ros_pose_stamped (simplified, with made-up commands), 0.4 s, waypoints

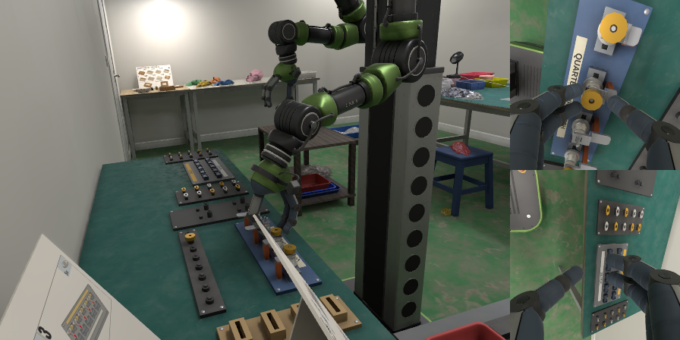R 224 -198 249, 47 7 -88, 87 12 48, 26, tips 0 -22 145, 12 21 147, -12 21 147. L 440 315 71, -2 0 -100, 99 15 -2, 28, tips 0 23 145, 12 -22 147, -12 -22 147. Base. Camera 707 1006 450, -30 -90 -31, -94 33 -6
right_pose: {position: {x: 0.2240, y: -0.1979, z: 0.2485}, orientation: {x: 0.637, y: 0.730, z: 0.186, w: 0.162}}
right_gripper: {position: 0.0256}
right_thumb: {thumb_x: 0.0000, thumb_y: -0.0218, thumb_z: 0.1453}
right_index: {index_x: 0.0115, index_y: 0.0207, index_z: 0.1468}
right_middle: {middle_x: -0.0115, middle_y: 0.0211, middle_z: 0.1469}
left_pose: {position: {x: 0.4404, y: 0.3153, z: 0.0710}, orientation: {x: -0.653, y: -0.758, z: 0.006, w: 0.007}}
left_gripper: {position: 0.0277}
left_thumb: {thumb_x: 0.0000, thumb_y: 0.0229, thumb_z: 0.1455}
left_index: {index_x: 0.0115, index_y: -0.0218, index_z: 0.1469}
left_middle: {middle_x: -0.0115, middle_y: -0.0219, middle_z: 0.1472}
base: {forward: 0.0000, left: 0.0000, turn_left: 0.000}

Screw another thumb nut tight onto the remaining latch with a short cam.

right_pose: {position: {x: 0.2237, y: -0.1980, z: 0.2486}, orientation: {x: 0.637, y: 0.730, z: 0.186, w: 0.162}}
right_gripper: {position: 0.0255}
right_index: {index_x: 0.0115, index_y: 0.0204, index_z: 0.1467}
right_middle: {middle_x: -0.0115, middle_y: 0.0208, middle_z: 0.1469}
left_pose: {position: {x: 0.4402, y: 0.3153, z: 0.0711}, orientation: {x: -0.653, y: -0.757, z: 0.006, w: 0.007}}
left_gripper: {position: 0.0124}
left_thumb: {thumb_x: 0.0000, thumb_y: 0.0151, thumb_z: 0.1455}
left_index: {index_x: 0.0115, index_y: -0.0129, index_z: 0.1470}
left_middle: {middle_x: -0.0115, middle_y: -0.0115, middle_z: 0.1463}
